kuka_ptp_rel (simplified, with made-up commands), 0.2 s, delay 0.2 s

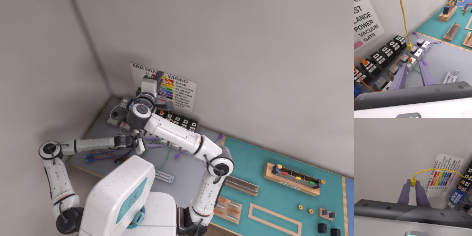R joints 148 15 -92 78 -105 92 158, 543 -91 680, 92 -18 -34, -33 6 -94, 17. L joints 97 34 -108 110 -100 25 16, 478 -67 175, 27 -73 -63, -93 -37 3, 38. Torso joints 386. Base. Camera 4 -145 1274, 51 -2 -86, 1 -100 3

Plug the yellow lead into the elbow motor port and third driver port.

R: PTP_REL {A1 0.08, A2 -0.22, A3 0.03, A4 -0.10, A5 0.03, A6 0.09, A7 0.04}
R: GRIP(0.0)
L: PTP_REL {A1 -1.05, A2 -2.13, A3 0.37, A4 -2.18, A5 0.31, A6 -0.45, A7 -0.70}
